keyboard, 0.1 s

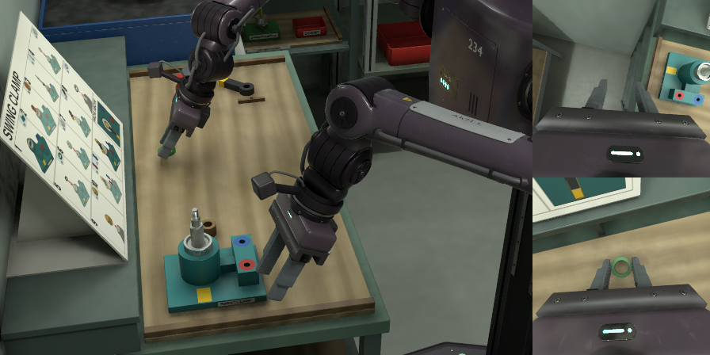R -230 959 1451, -49 87 0, -1 0 100, 34. L -19 821 903, -45 88 -14, -29 0 96, 46. Base. Camera 1010, -2 58 81, 100 3 0

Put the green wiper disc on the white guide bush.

R> d5 r10 s20 q2 x34
